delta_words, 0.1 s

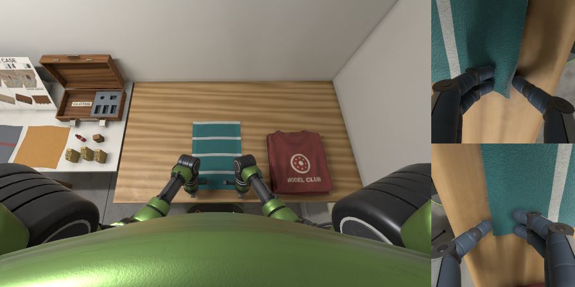R 119 1006 172, 0 100 8, 0 -8 100, 27, tips 0 -24 145, 12 20 147, -12 20 146. L -109 1006 174, 0 100 9, 0 9 -100, 23, tips 0 21 145, 12 -20 147, -12 -20 146. Base. Head 0 68. Camera 1025, 0 93 38, 100 0 0

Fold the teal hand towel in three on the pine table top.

R down 3 away 5 tipaway 2 close 9t500504500i500495500m500495500 L down 1 away 4 tipaway 2 close 9t500495500i500505500m500505500 B500500500 E499500
